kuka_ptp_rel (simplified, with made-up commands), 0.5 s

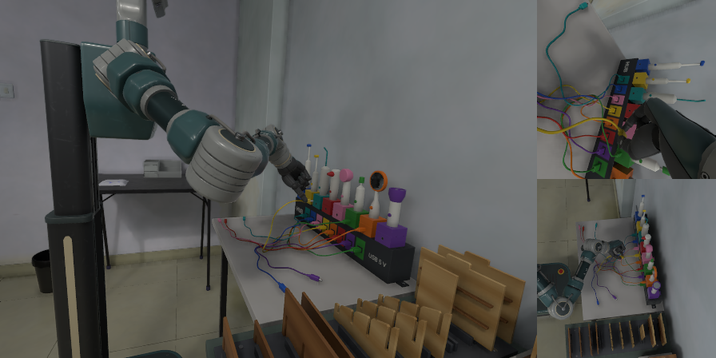R joints 43 49 -59 121 27 -66 -9, 539 -131 166, 50 -41 -77, 50 85 -13, 1, tips 16 36 123, 16 59 125, 7 45 66, -10 42 59, -22 41 53. Torso joints 769. Base. Camera 153 -820 355, 35 92 -17, 94 -34 6

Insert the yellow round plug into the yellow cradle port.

PTP_REL {A1 7.66, A2 -15.45, A3 -5.67, A4 -11.12, A5 6.82, A6 1.35, A7 -13.83}
GRIP(0.0)
SET_index({index_x 1.0, index_y -1.8, index_z 0.1})
